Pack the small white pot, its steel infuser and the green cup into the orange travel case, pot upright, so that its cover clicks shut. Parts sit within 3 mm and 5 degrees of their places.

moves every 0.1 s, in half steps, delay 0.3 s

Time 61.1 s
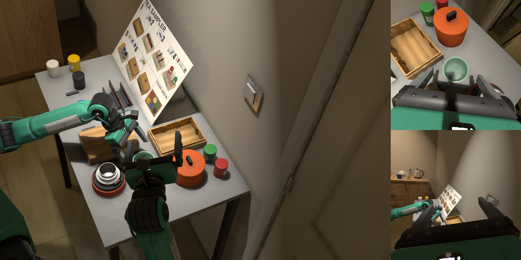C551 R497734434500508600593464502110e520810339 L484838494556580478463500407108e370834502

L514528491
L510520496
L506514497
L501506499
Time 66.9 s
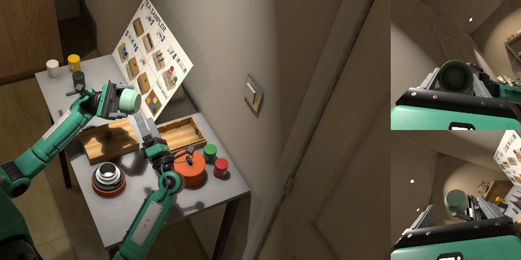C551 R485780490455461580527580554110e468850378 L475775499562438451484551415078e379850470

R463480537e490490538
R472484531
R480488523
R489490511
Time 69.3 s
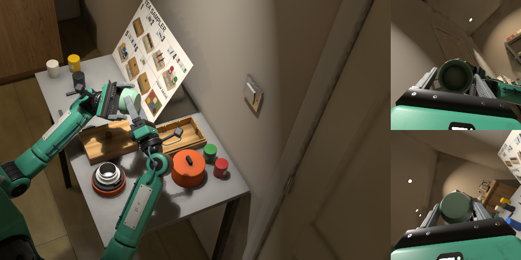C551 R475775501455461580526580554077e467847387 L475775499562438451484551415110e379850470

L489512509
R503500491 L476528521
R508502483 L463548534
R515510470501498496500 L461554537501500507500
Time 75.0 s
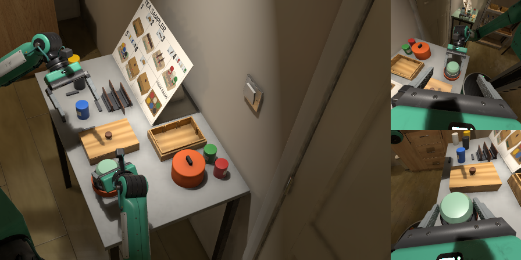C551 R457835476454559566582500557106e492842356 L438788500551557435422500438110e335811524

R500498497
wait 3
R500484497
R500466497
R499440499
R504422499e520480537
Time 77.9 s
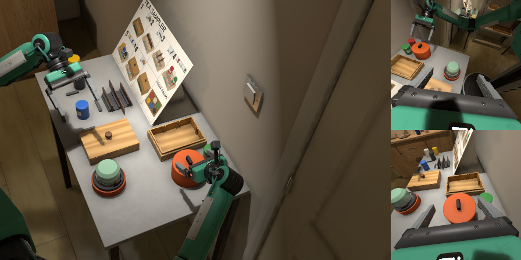C551 R526822483457554572586500551108e510822365 L438788500551557436422500438110e335810524

R490524518500502500460
R487534524500504500500
R489534523
R493526516500502500500
R494518509500502500475
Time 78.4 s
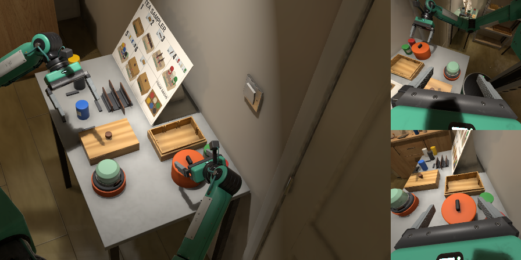C551 R525826486458554573587500550108e508824367 L438788500551557436422500438110e335810524

R496512504
R496506501
hold
hold
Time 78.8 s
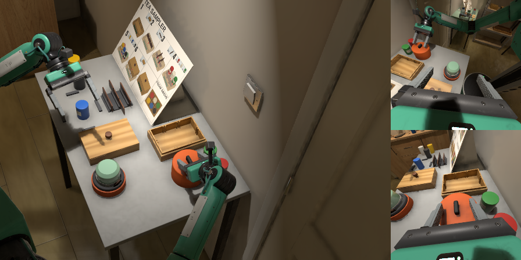C551 R524833490459554573588500548064e506826368 L438788500551557436422500438110e335810524

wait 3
R500498497500502500460
R500498497500502500460
R500498497500500500460
R499498499500500500468
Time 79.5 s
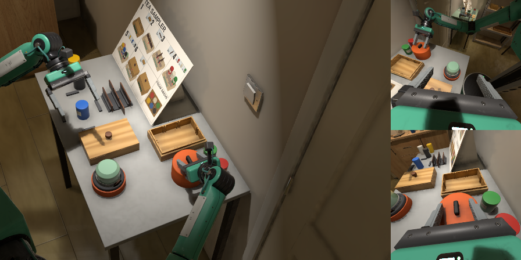C551 R523833490459555573588500548063e506826368 L438788500551557436422500438110e335810524

hold
hold
R499492499
R497480497
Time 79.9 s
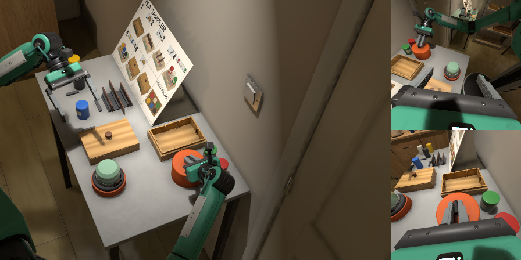C551 R523833490460555574588500548011e506826368 L438788500551557436422500438110e335810524

R489458494
R474436492501498499500
R455426489e506494503
R433428485501498501500
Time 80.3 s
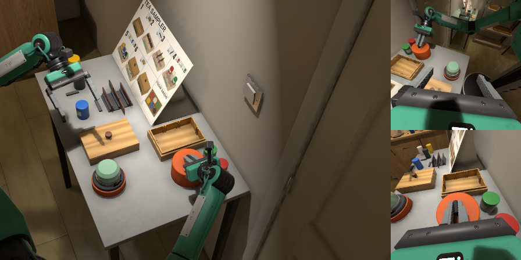C551 R523830490460555573588500548011e507825368 L438788500551557435422500438110e335810524

R416438482
R408450479500498500500
R401458478
R401462478
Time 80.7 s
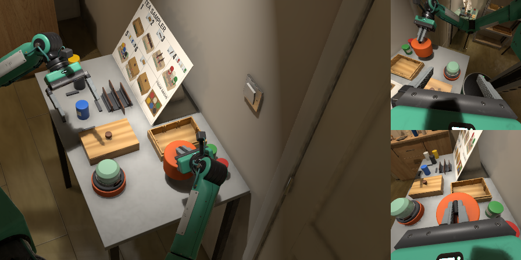C551 R511815488459554574588500548011e508825366 L438788500551557435422500438110e335811524

R401464478501496501500e486514506
R398466478e485514513
R401466478e487508516
R399470477499498501500e487508521
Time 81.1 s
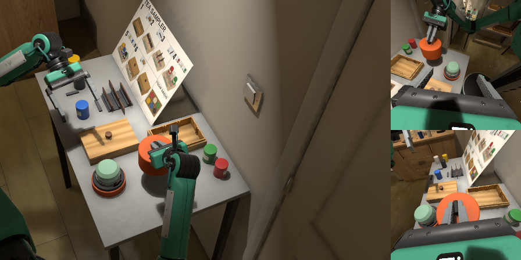C551 R490806483459555573587500549011e506827365 L438788500551557435422500438110e335811524

R404482478e485510521
R412496481500498500500e479516516
R433510485
R465522490
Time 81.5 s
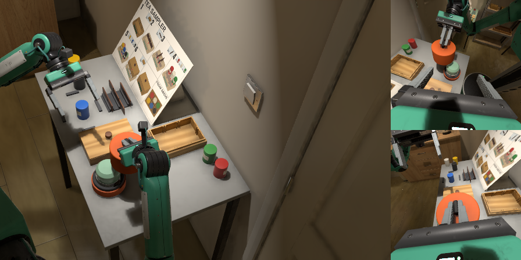C551 R468800479458554572586500550011e503829369 L438788500551557435422500438110e335811524

R486520494
hold
hold
hold
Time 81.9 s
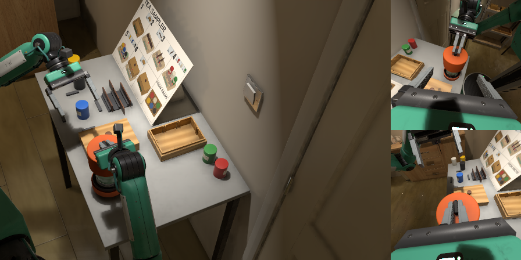C551 R456803476457555572586500551011e499833368 L438788500551557435422500438110e335811524

hold
hold
R506506497
R508516497
R507536496
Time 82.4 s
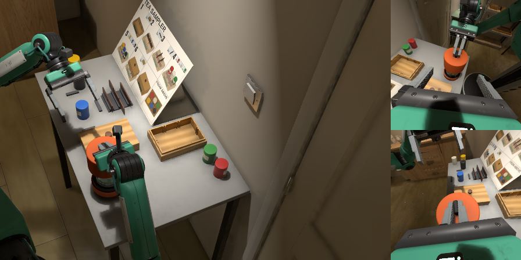C551 R456803476457554572586500551011e499833368 L438788500551557435422500438110e335811524

R501552496
R500558497
R500556497
R500546497
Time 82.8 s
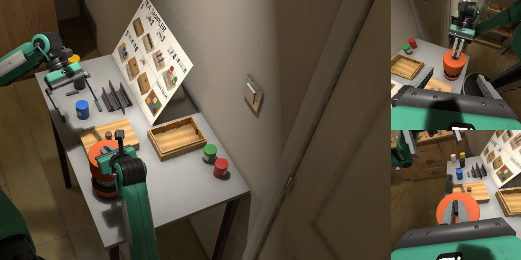C551 R457811476457554572586500551011e498836363 L438788500551557435422500438110e335811524

R500532497
R500524497
R500520497
R500518497
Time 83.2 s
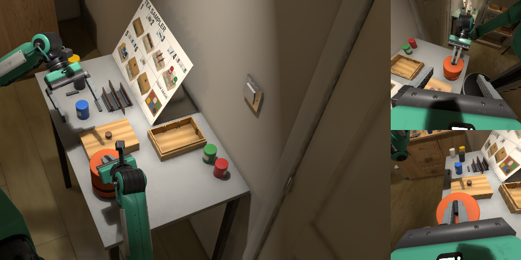C551 R457822476457554572586500551011e495839358 L438788500551557436422500438110e335810524

R500514497
R501516499499500499500
R501518499
R501518499
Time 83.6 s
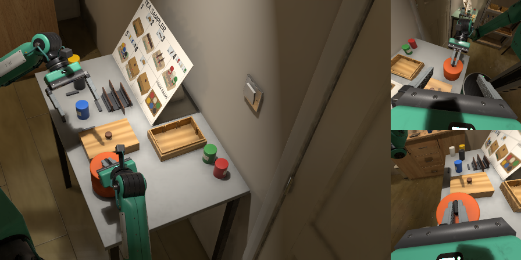C551 R457824476457553573586500551011e494840356 L438787500551557436422500438110e335810524

hold
R501510499
R501504499
R500496497
R500490497
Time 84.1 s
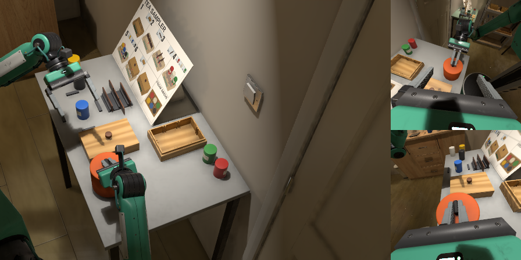C551 R457824476457554573586500551011e494840356 L438788500551557436422500438110e335811524

hold
hold
hold
R500494497
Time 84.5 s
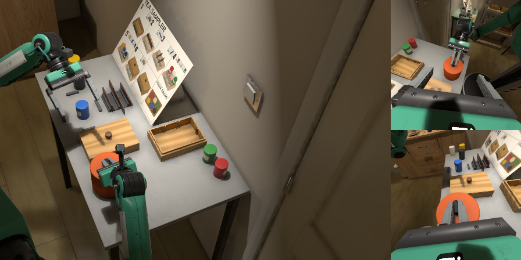C551 R457824476457555572586500551011e494840357 L438788500551557435422500438110e336811524

hold
hold
R500502497
R500506497
hold
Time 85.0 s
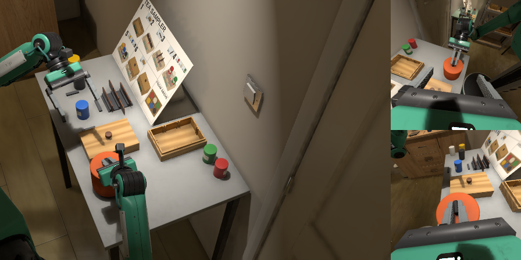C551 R457824476457555572586500551011e494840357 L438788500551557436422500438110e335810524

hold
hold
hold
hold
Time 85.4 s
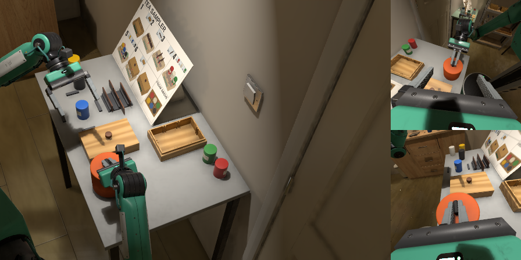C551 R457824476457554572586500551011e494840356 L438788500551557436422500438110e335810524

R499500499500500500540
R499500499500500500540
R499500499500500500540
R500498497500500500540
R500498497500500500540
R500498497500500500532
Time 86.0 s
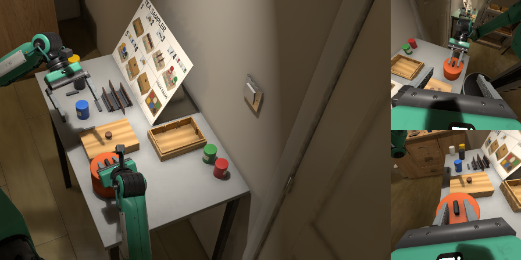C551 R457825476457554572586500551057e494840356 L438788500551557435422500438110e335811524

hold
hold
R500492497
R500480497
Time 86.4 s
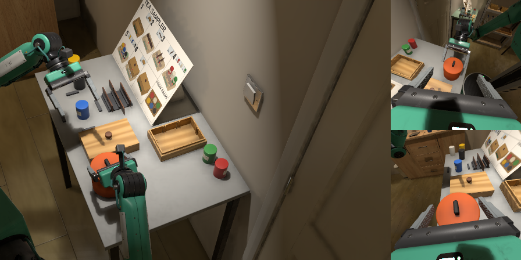C551 R457825476457554572586500551110e494840356 L438788500551557436422500438110e335810524

R501462493e509492517
R504442487e516484521
R511428474e528474514
R524422456e537468497
R528428446e537468486
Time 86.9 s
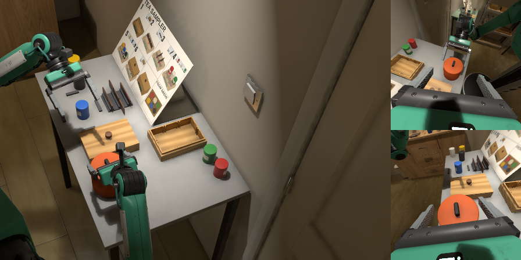C551 R458819475457554572586500551110e496838359 L438788500551557436422500438110e335811524

R528438446e532470479
R522452457e524476481
R515468470
R508482483
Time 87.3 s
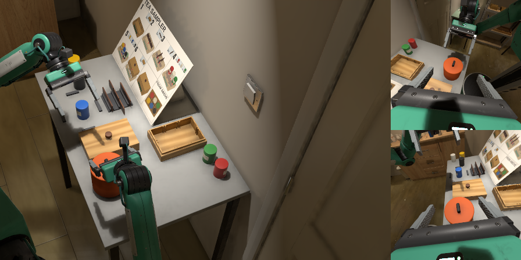C551 R463803466457554572586500551110e504831356 L438788500551557435422500438110e335811524

hold
R500498497
hold
hold
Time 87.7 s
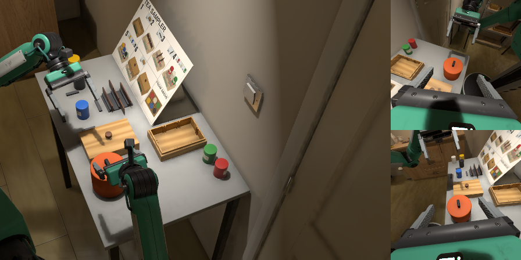C551 R466797461457554572586500551110e506829354 L438788500551557436422500438110e335811524

hold
hold
hold
hold
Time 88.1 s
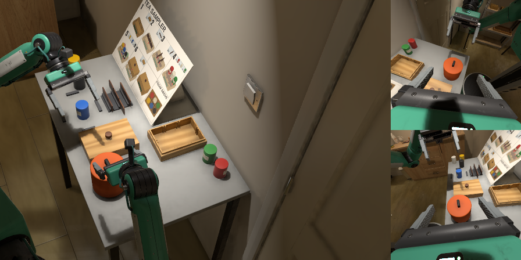C551 R466797461457554572586500551110e506829354 L438788500551557436422500438110e335810524

hold
hold
hold
hold
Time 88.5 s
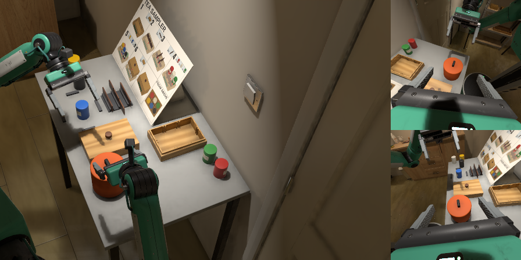C551 R466797461457554572586500551110e506829354 L438788500551557436422500438110e335810524

done
